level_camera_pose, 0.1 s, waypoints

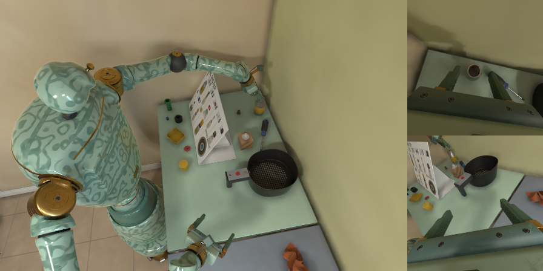R -23 874 217, 47 52 71, 83 2 -56, 110. L 219 915 894, 55 83 9, 17 -1 -99, 65. Base. Camera 1071, -6 82 57, 100 8 0
R494718304547552571583502444110 L555729474555583509517499401065 B500500500

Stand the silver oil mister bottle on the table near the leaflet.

L556731474555583509517499401055
